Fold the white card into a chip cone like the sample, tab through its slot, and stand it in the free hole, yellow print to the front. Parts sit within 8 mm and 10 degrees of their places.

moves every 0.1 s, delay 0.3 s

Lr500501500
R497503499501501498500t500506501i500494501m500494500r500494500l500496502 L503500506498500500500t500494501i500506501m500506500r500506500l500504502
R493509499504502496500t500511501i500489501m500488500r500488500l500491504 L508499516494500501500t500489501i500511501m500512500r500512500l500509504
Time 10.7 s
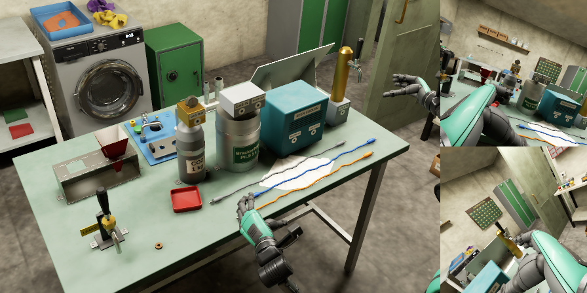C538 R646680566419527552552493585096t515488623i521606624m504606625r487607622l472604602e698750512 L535711454538539584579533449096t515512623i521394624m504394625r487393622l472396602e591761378

R487517498507503492500t500511501i500488501m500488500r500488500 L516500530489500502500t500489501i500512501m500512500r500512500
R481525496510503489500t500512500i500488500m500488500r500488500 L522500542485501504500t500488500i500512500m500512500r500512500l500504502
R479530494513504487500t500512500i500489500m500488500r500488500l501495503 L526503549483501505500t500488500i500511500m500512500r500512500l500505503
R479532493514503486500t500512500i500489500m500488500r500488500l501490503e525512487 L526504550482501505500t500488500i500511500m500512500r500512500l501510503
R481532492514503486500t500512500i500489500m500488500r500488500l500485502e527509488 L526506549484501506500t500488500i500511500m500512500r500512500l501515502
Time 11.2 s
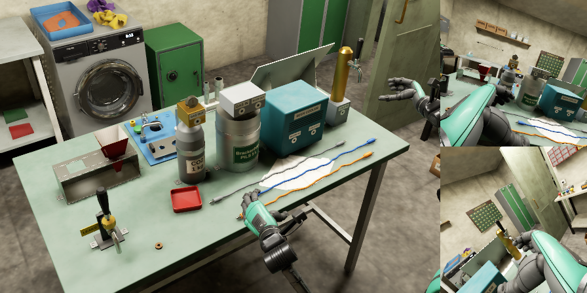C538 R641686565424530557553480582076t515501624i521591626m504592625r488593622l472596606e702753509 L541712465537551577578528444076t515499624i521409626m504408625r488408622l472404606e588758381

R483532490514502487500t500511500i500489500m500489500r500490500l500485501e526507488 L525507548485502507500t500489500i500511500m500511500r500510500l500515501
R485533489515501487500t500502500i500499500m500499500r500495500l500493500e526507488 L524509547487502508500t500498500i500501500m500501500r500505500l500508500
R486533488515500487500t501509499i500495499m500498499r500497500l500496500e525505488 L524509546488502508500t500491499i500505499m500502499r500503500l500504500
R487534487515499487500t500502500i500498500m500498500e525503489 L523510545490503508500t500498500i500502500m500502500e493479523
R489534485515499487500t500501500m500499500e524501489 L523511544491504509500t500499500m500501500e492477520
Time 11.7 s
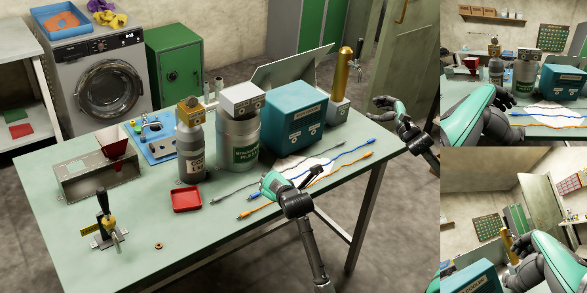C538 R632702561434531569549448570043t515517624i521575626m504576625r488576622l473578609e715758503 L553716489533574559574519435043t515483624i521425626m504424625r488425622l473422609e582748393

R491535483515498487500t500508499i500494500m500496500e524500491 L521513543492504510500t501492499i500506500m500504500e490475516
R492534483515498488500t499500500i500499500m499500500e523497492 L521513542493505510500t499500500i500501500m500501500e491472516
R493535483515497488500t500499500i500501500m500499500e522495493 L520514541494505510500t500501500i500499500m500501500e492471516
R494536481515497488500e521494494 L519515540496505511500e499476519
R496537480514496488500 L518517540497506511500e507484523
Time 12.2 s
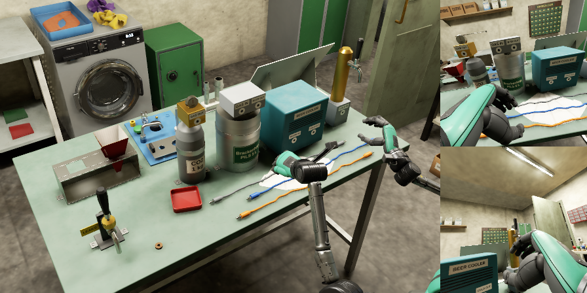C538 R627720553440526575533422553033t515524624i521570625m504573625r488574622l472576609e727759498 L563723511523587543566519427032t515476624i521430625m504427625r488426622l473424609e578736404

R497536479514495488500 L518517539498507511500
R498537479514495487500 L517519539499507512500
R499538478515495487500 L517519538500508513500
R500539477514494487500 L516522537502509513500e516493521
R500540477514493488500 L515524536503510513500e512488518
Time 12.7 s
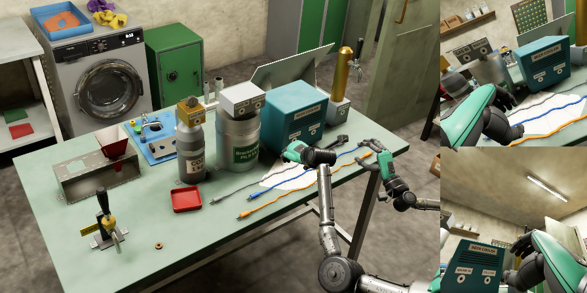C538 R625738543439519577512406532038t515521624i521573626m504574625r488574622l472576609e737756496 L572732531509593535554525419037t515479624i521427626m504427625r488426622l473424609e582727416

R500539478513493488500 L513529535504510513500e510485515
R500539480512494488500 L512533532505509513500e510485515
R499533485510495490500 L509534526505508511500e511489513
R497524492507495493500 L506533518504507508500e510494511
R495514498504497496500 L503529511503505504500e508497507
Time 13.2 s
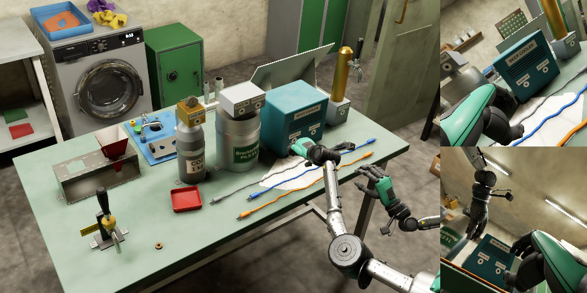C538 R625758532435514575488401508038t515521624i521573626m504574625r488574622l472576609e741753496 L578745550493592538533538414037t515479624i521427626m504427625r488426622l473424609e588721425

R495508502502498497500 L502523505e505499505
R496503503 L501513502e503499502
L501506500
hold
hold
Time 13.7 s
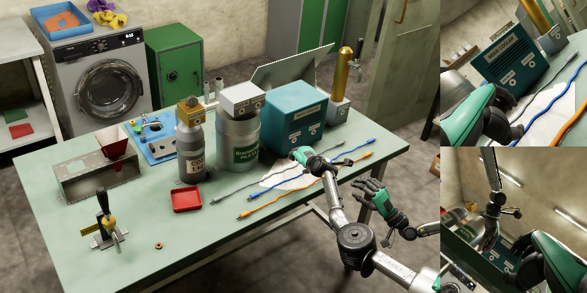C538 R623766530432513572481402500038t515521624i521573626m504574625r488574622l472576609e740753496 L579758555488590542523544413037t515479624i521427626m504427625r488426622l473424609e592719429

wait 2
L500502500
L500504500
L500505500
L500505500
L500505500
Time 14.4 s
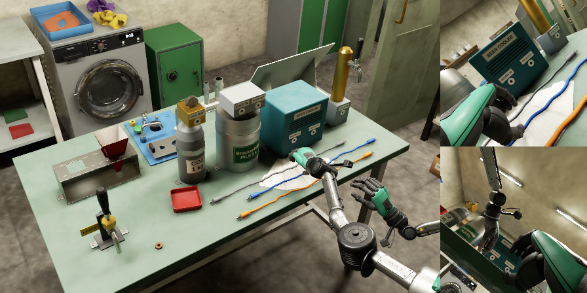C538 R622766531432513572481402500038t515521624i521573626m504574625r488574622l472576609e740753496 L579759555489590542523544413037t515479624i521427626m504427625r488426622l473424609e592719429

L500505500
L500500500
L500499500
Lt500502501
hold
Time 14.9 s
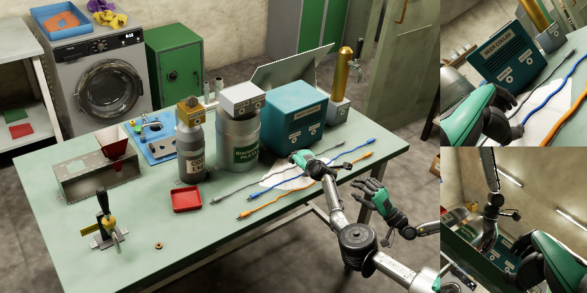C538 R623766531432513572481402500038t515521624i521573626m504574625r488574622l472576609e740753496 L579761555489590542523544413037t515478624i521427626m504427625r488426622l473424609e593720429

hold
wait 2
L500501499
L500502499
L502502496t499502500
L504502493e490501492
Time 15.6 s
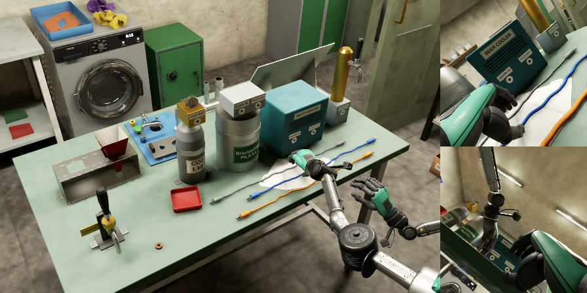C538 R623766531432513572481402500038t515521624i521573626m504574625r488574622l472576609e740753496 L579761555489590542523544413037t515479625i521427626m504427625r488426622l473424609e593720429

L507501489e486502488
L508501486t500505500
L509501487
L507501489500500500500t500505500
hold
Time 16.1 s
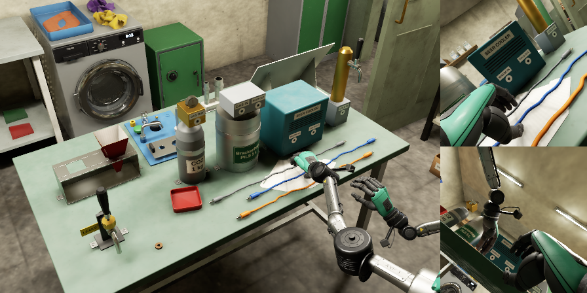C538 R622766531432513572481402500038t515521624i521573626m504574625r488574622l472576609e740753496 L582761551489590542523544413036t514478624i521427626m504427625r488426622l473424609e588721425

Lt501505500
L500501500500500500500
Lt501505501
hold
L500499500t501505501
L499496503
L495495509
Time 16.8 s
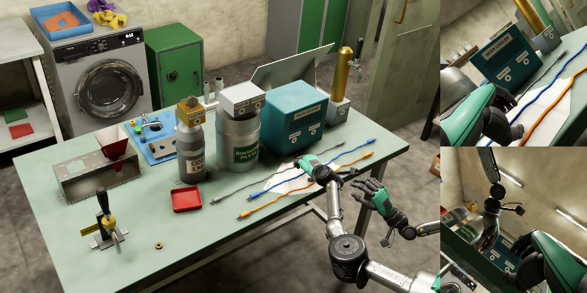C538 R623766531432513572481402500038t515521624i521573626m504574625r488574622l472576609e740753496 L583761549488590543523544413037t515479624i521427626m504427625r488426622l473424609e586722422

L490496517t500501500
L489500518t499497500
L493504512
L498506503
L502504496
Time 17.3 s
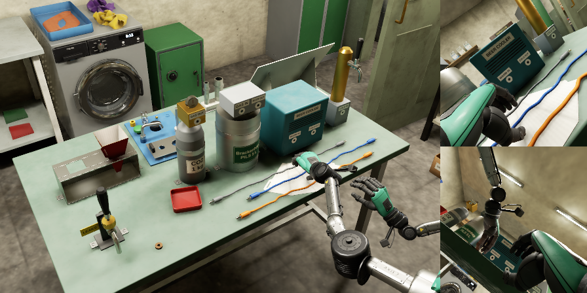C538 R622766531432513572481402500038t515521624i521573626m504574625r488574622l472576609e740753496 L580760553489590542523544413042t516483624i521427626m504427625r488426622l473424609e591720428

L505503491
L508502486
L509501485e484504485
L508501487t501504501
L504499493t501505501
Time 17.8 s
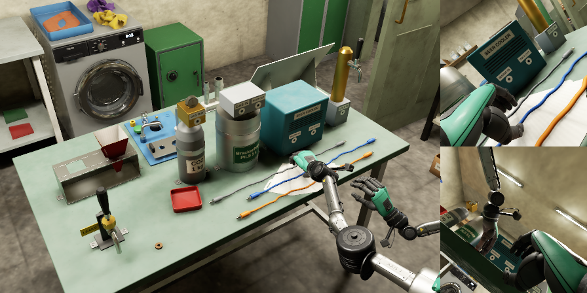C538 R623766531432513572481402500038t515521624i521573626m504574625r488574622l472576609e740753496 L581761553488590543523544413035t515477624i521427626m504427625r488426622l473424609e589721426

L500496499
L495494508t500505500
L490496517t500502500
L489500518t500499500
L493505512
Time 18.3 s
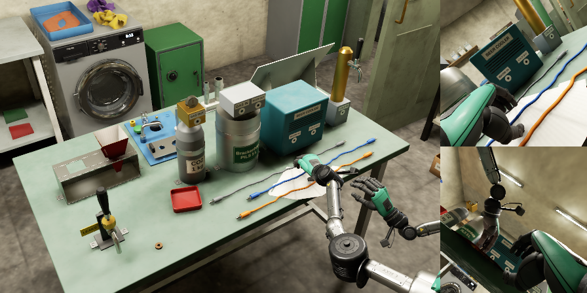C538 R623766531432513572481402500038t515521624i521573626m504574625r488574622l472576609e740753496 L583760549488590542523544413039t515480625i521427626m504427625r488426622l473424609e586721424

L498506503
L502503496
L505503491
L509502486
L509502485
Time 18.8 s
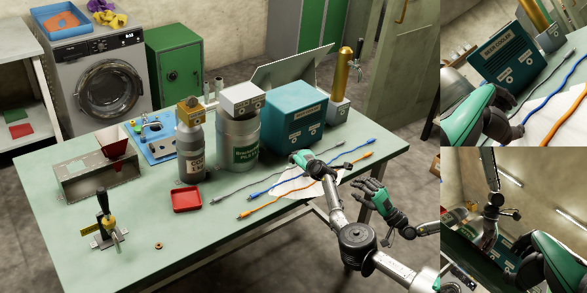C538 R623766531432513572481402500038t515521624i521573626m504574625r488574622l472576609e740753496 L580761555488590543523544413036t515478624i521427626m504427625r488426622l473424609e592720428

L507501487t500505500
L505501491
Lt499506500
hold
Lt499506501
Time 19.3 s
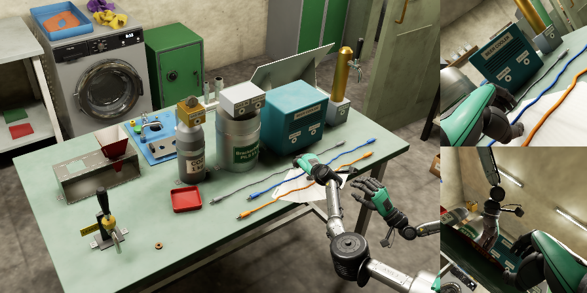C538 R623766531432513572481402500038t515521624i521573626m504574625r488574622l472576609e740753496 L583761549488590543523544413035t515477624i521427626m504427625r488426622l473424609e586723423

hold
R499500501t500502500i500497500m500498500r500497500l500497500 L500499499t500507501
R495501505t500504500i500494500m500495500r500495500l500495500 L500492499e497493500
R491501509r500495500l500495500 L499484499
R489501512t500504500i500494500m500495500r500495500l500495500 L499479499t500501500
R489502512t500503500i500494500m500495500r500495500l500495500 L499479498501501501500t500497500
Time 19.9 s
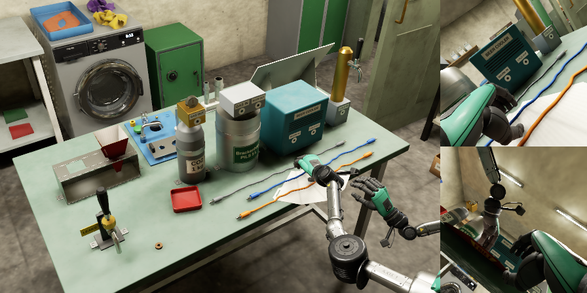C538 R622766531432513572481402500036t515522624i521572626m504573625r488573622l472574609e739753496 L584761548488590543523544413038t515480624i521427626m504427625r488426622l473424609e585722422

R490502512t500503500i500494500m500495500r500495500l500495500 L499479498t500496500
R490502511t500504500i500494500m500495500r500495500l500495500 L499480498502501501500
R490502510i500494500m500495500r500495500l500495500 L499482497
R490502510t499504500i500494500m500495500r500495500l500495500 L498484496502501500500
R493501507t499504500i500494499m500495500r500495500l500495500 L497484496502501501500
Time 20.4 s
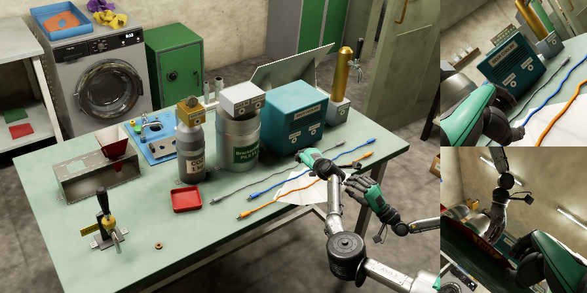C538 R617767537432513572481402500021t516527624i521562626m504564625r488564622l472566609e734756497 L583751548488589544522545414039t515481625i521427626m504427625r488426622l473424609e582717421

R496500504t500504500i500493499m500495500r500494500l500495500 L497485495503501501500
Rt500504500i500495500m500495500r500494500l500495500 L498487495503501501500
Rt500504500m500495500r500494500l500495500 L497489494503501501500e492497491
R500500500t500505500m500495500l501496500 L497489494504502501500e491496491
R501500499t500505500 L495491493504502502500
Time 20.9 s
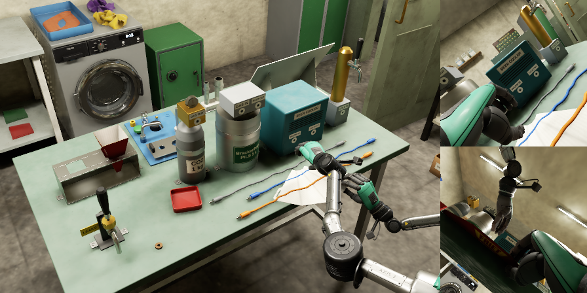C538 R613767541432513572481402500007t515533624i521552625m504557625r488556622l472558609e731757498 L582743546487587547520549415038t515480625i521427626m504427625r488426622l473424609e579716418

R504500495501500503500t500504499i500495498m500499499r500496500l500495500 L495496491504502502500
R507500489503499506500t501510496i499490496m500499498r500496500l500495500 L495500489505503502500
R510500483504499507500t502517493i498487495m500497498 L495502486506503502500
R512499481504499507500t502519492i498487495m500496498 L495502484507503503500
R514499478503499506500t502519492i499486494r501496498 L495502483507502504500
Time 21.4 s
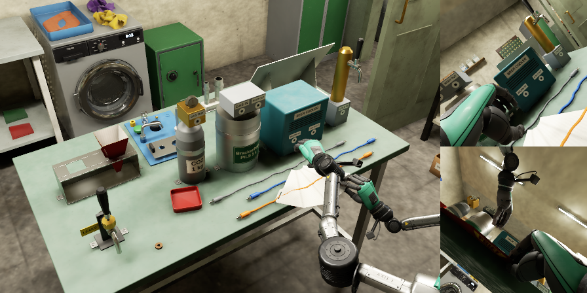C538 R614767539432511572483401499000t515537624i521551626m504551625r487550622l472551609e731757497 L580739543486583554516555418038t515480625i521427626m504427625r488426622l473424609e575716412

R515500477502500505500i500485494 L495501482507502504500
R515500476502500503500i500486494 L495500480508502504500
R516499475501500502500m501497499 L494498477508502505500
R517498473 L494496474509502506500
R517496472501500501500 L494493469510501506500
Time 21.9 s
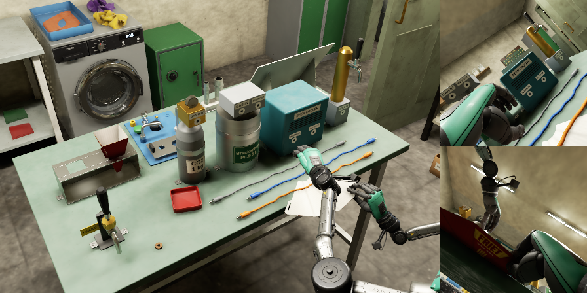C538 R621767529430500572493400494000t515539623i521550625m504550624r488548622l473549609e735758494 L577739535484575564509565425038t515480625i521427626m504427625r488426622l473424609e571725400

R514486477501499501500 L494488461513500508500
R508474487501499502500 L493483454514499510500
R495465505498498502500t503518493i502485494r500499499 L493481455514499511500
R483463523494498503500 L493481461513498510500e511521461
R475467536489497503500 L494485472510498508500e511517473
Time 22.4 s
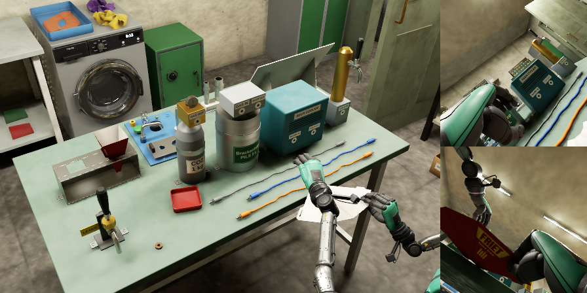C538 R629763517430498571495400493000t514539623i517550625m505549624r488546621l473549609e742754493 L574735519477560577499579438038t515480625i521427626m504427625r488426622l473424609e571738381

R472473541486497502500i495492496r501496498 L494489483507498506500
R472479541485497501500 L495494493505498504500
R474483538485498501500 L495496499
R480487530488498501500 L496500503502499501500
R486490521491499501500 L496501505
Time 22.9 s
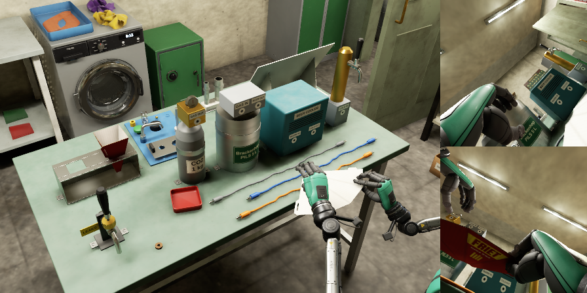C538 R619748530427506568499400508000t516537624i524547625m505549624r487549622l473549609e737753499 L571727504467541585488587453038t515480625i521427626m504427625r488426622l473424609e577747369

R493495511494499500500
hold
R500500500 L500500500
hold
hold
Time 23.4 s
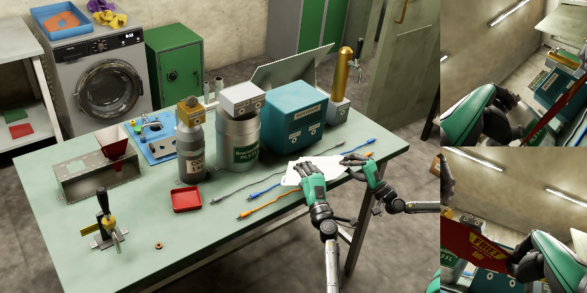C538 R611743541425516564499403524000t516537624i523548625m505549624r488549622l473549609e732754501 L569726505465539585487588455038t515480625i521427626m504427625r488426622l473424609e578748370

L504507497503498501500t500494500i500506500m500505500r500505500l500505500
L507514495507495501500
Rt501521492i497491496m500497498 L509520496509492501500t500494500i500506500m500505500r500505500l500505500
L506520500510491501500t500495500i500506500m500505500r500505500l500505500
L501517509508492501500t500495500i500506500m500505500r500505500l500505500
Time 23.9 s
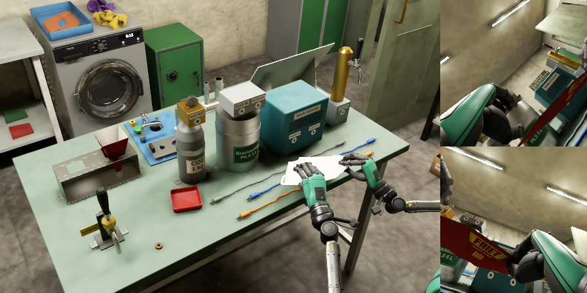C538 R611743541425517564499403524000t516537624i523548625m505549624r488549622l473549609e732754501 L570729504462535586488590458030t515476625i521431626m504430625r488430622l473428609e585756370

L496514516506494500500t500495500i500506500m500505500r500505500l500505500
L493508518504496500500t500495500i500506500m500505500r500505500l500505500
L494507515503497500500t500495500i500506500m500505500r500505500l500505500
L496502509t500495500i500506500m500505500r500505500l500505500
Lt500495500i500507500m500505500r500505500l500505500
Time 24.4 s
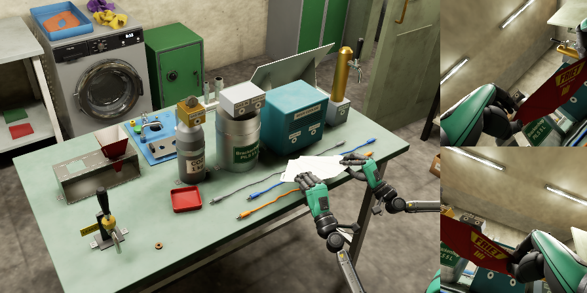C538 R611743541425517564499403524000t515537624i520548625m505549624r488548622l473549609e732754501 L569736509452524585491595469015t515469625i521440626m504438625r488437622l473435609e618772385

Lt500495500i500506500m500505500r500505500l500505500
Lt500495500m500505500r500505500l500505500
Lt500498500m500505500r500505500l500505500
Lt500494498i500505498m500500499r500508500l500508500
Lt501486494i499509496m500501498
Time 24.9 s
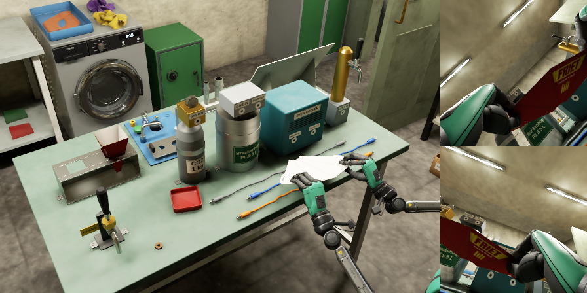C538 R611743541425517564499403524000t515537624i520548625m505549624r488548622l473549609e732754501 L568737511451522584491595470001t515463625i521448626m504446625r488445622l473443609e624772390

Lt502478491i499513495m500502498
Lt502476490m500503498r501503498
Lr501504498
hold
R499499500502500499500 L500499500500500501500t502478491m500501500r500503498
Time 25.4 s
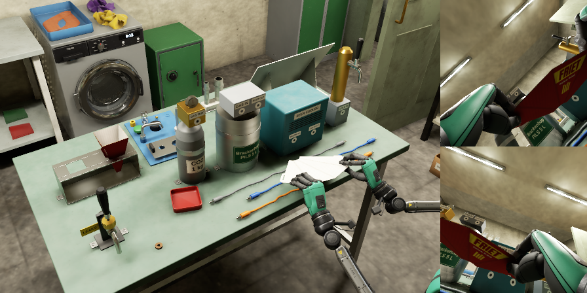C538 R611743541425517564499403524000t515537624i520548625m505549624r488548622l473549609e732754501 L568737511451522584491595470000t515461625i523451625m504449623r487451622l473451609e624772390

R498498500505500497500 L499498500499501504500
R497495499509499494500 L497497500498502507500
R496493498513498491500 L496495500497504510500
R495492498516498490500 L495494500496504512500
R495492498516498489500 L494494500496504513500
R495492498516497489500 L495495500496504513500
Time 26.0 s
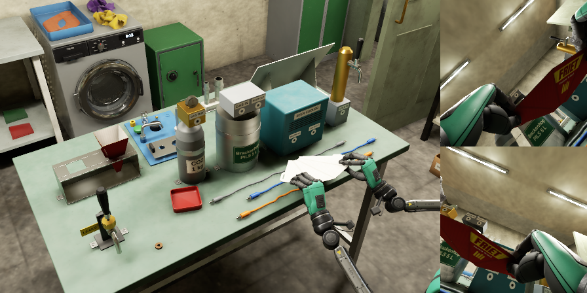C538 R610742541425515565493401516000t515537624i520548625m505549624r488548622l473549609e733752503 L567736511451520585485594469000t516461625i523451625m504450623r487452621l473451609e619772389

R495492498516497489500 L495494500497505512500
R495492498517497489500 L495494500497505512500
R495492498516497488500 L495494500497505513500i496513494
R494492498516497488500 L496494500496504513500
R494493497516497488500 L496494500496504513500
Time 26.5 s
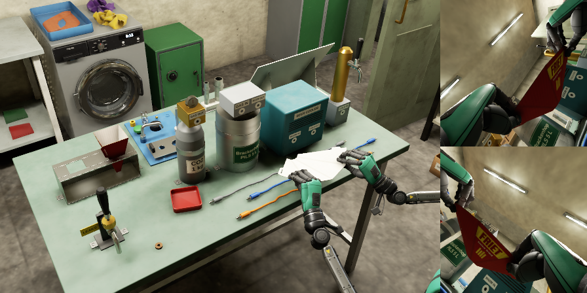C538 R607738540425511565475404487000t515538624i520548625m505549623r488548621l473549609e734745508 L565733511454516587463586465000t516461624i523450626m504450623r487452621l473451609e607768386

R494493496516497489500 L496494500497504513500e478489496
R494492496516497489500 L496495500497505513500m500502499r501500500e480489498
R493492496516497488500 L496495500497505512500
R493492496516497488500 L497495500497505512500
R493493496516497488500 L497495500497504513500
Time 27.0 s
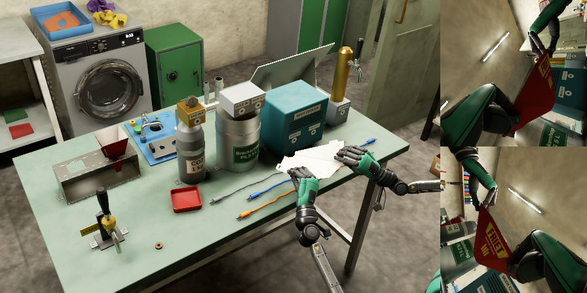C538 R604734538424507564458419460000t515538624i520549625m505549623r488547621l473549609e735738513 L563730511457511590442573464000t515460624i518448626m504450623r487454620l473451609e597764384

R493493496515497488500 L497494500497504513500
R493493495515497488500 L497494500497505513500
R493492495516496488500t503521491i500491496m500497498r500499500 L498495501497505513500
R493493495516496488500 L497495500497504513500t502481492i502516494
R492494495515497488500 L498495500497504513500
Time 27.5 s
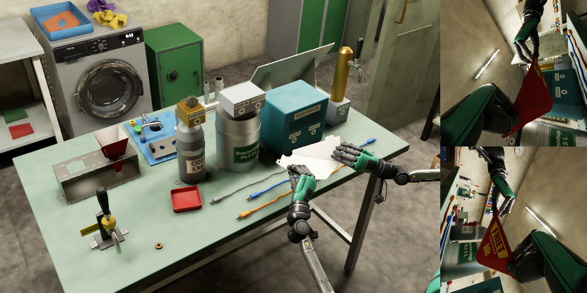C538 R601731537422506563447440440000t515538624i520549625m505549623r488547621l473549609e735733516 L562728512462507592426558465000t515459624i518448626m504450623r488453620l473451609e591760385

R492494494515497487500 L498495500497505512500
R492494494515496487500 L498495500497505512500
R492493494515496487500 L497496500497505513500
R492494494515496488500 L498496500497504513500
R492494493515496488500 L498495500497504513500
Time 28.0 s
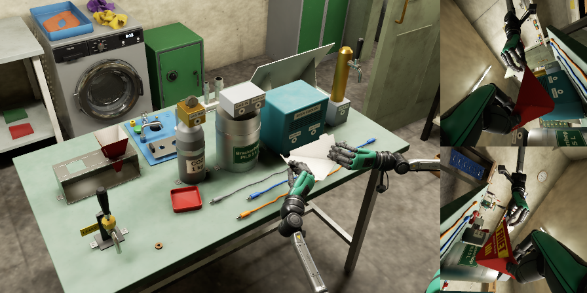C538 R596727534420505559441475423000t516538624i522549625m505548623r488547621l473549609e733728519 L561725512469504595412536470000t516460624i523449626m504450623r488452621l473451609e584753386

R492494494515496487500 L498495500497504513500
R491495493514496487500 L499496500496505513500
R491496494514496487500 L499496500496505513500
R491496494515496487500 L498496500497505513500
R491495494515496487500 L499497500497505513500t499480492r500502499
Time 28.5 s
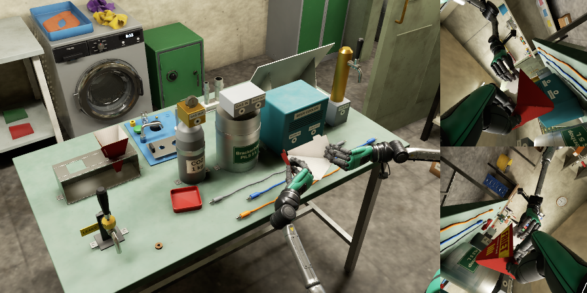C538 R592725531417508556445509417000t516538624i522549625m505548623r488547621l473549609e727726522 L560723512475503597404513475000t516460624i523449626m504450623r488452621l473451609e579747388

R491496493514496487500 L499497500497504513500
R492496493514496487500 L499496500497504513500
R491497493514496487500 L499496500497505513500
R491496494514496486500 L499497499497505513500
R491497494514496486500 L499497499497504512500
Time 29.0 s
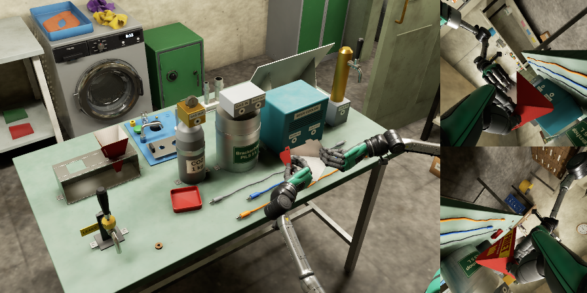C538 R587723527416512552456541420000t516538624i522549625m505548623r488547621l473549609e717725525 L560721512483503598402490483000t516461624i523449626m504450623r488453621l473451609e575740389

R492497494513496487500 L499498500498504512500
R493498494512497489500t501521492i498492497r500498499 L500497500498504511500
R494498495510497490500e481490503 L500498500498504510500
R495499495508497492500 L500498500498503508500
R497498497506498494500t500519492i499488495 L500499500498502506500r501503499
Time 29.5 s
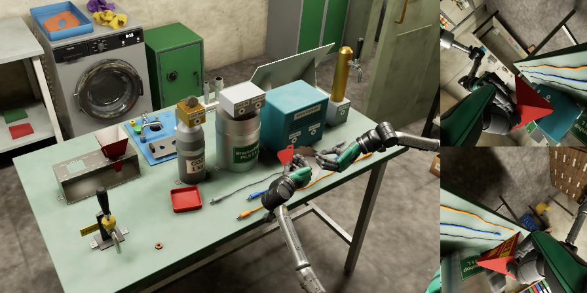C538 R583722524416519550474568431000t516538624i522549625m505548623r488547621l473549609e704722527 L560720512490505599406468492000t516461624i523449626m504450623r488453621l473451609e572735391

R498499498504499496500
hold
hold
Li496516493r500502499
hold
